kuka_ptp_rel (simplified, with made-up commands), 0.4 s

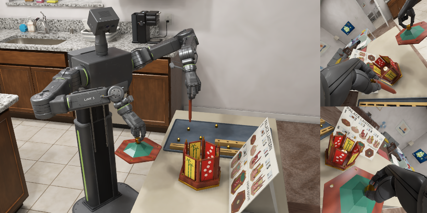R joints 91 54 -84 112 65 -71 52, 552 -182 250, 0 1 -100, 99 17 0, 15, tips 15 24 105, 18 52 105, 4 52 106, -8 34 56, -18 33 50. L joints 125 50 -113 108 95 -54 29, 535 151 326, 0 0 -100, -86 50 0, 8, tips 13 -27 106, 17 -48 107, 3 -47 105, -8 -34 56, -18 -33 50. Torso joints 770. Base. Camera 1529 -949 979, -67 61 -43, 68 73 -2

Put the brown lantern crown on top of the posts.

R: PTP_REL {A1 -0.02, A2 0.05, A3 0.00, A4 -0.02, A5 0.02, A6 0.06, A7 -0.06}
R: GRIP(0.3)
L: PTP_REL {A1 -0.01, A2 -0.08, A3 0.00, A4 -0.03, A5 -0.01, A6 -0.01, A7 0.05}
L: GRIP(0.0)
SET_base({forward 11.6, left -10.2, turn_left 1.19})
